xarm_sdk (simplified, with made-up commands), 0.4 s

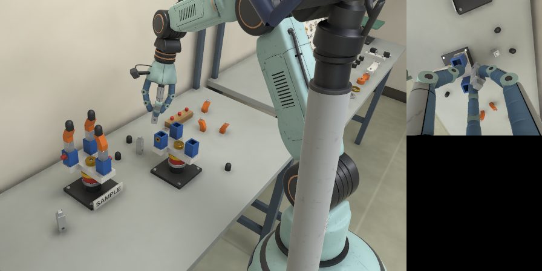R 496 -85 1012, 1 16 -99, 66 -75 -11, 24, tips 0 -26 147, 16 7 149, -14 6 148. Base. Camera -135 672 1609, 43 -70 -57, -81 -58 11
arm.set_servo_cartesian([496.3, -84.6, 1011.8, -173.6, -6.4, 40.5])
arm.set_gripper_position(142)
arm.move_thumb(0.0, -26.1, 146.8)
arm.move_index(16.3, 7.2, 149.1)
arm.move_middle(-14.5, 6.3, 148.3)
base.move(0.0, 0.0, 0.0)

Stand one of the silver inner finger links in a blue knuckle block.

arm.set_servo_cartesian([394.9, -94.4, 1040.2, -168.8, -9.7, 6.2])
arm.set_gripper_position(55)
arm.move_thumb(0.0, -26.1, 146.9)
arm.move_index(8.6, 5.5, 146.3)
arm.move_middle(-7.1, 4.8, 146.0)
base.move(0.0, -0.2, 0.0)
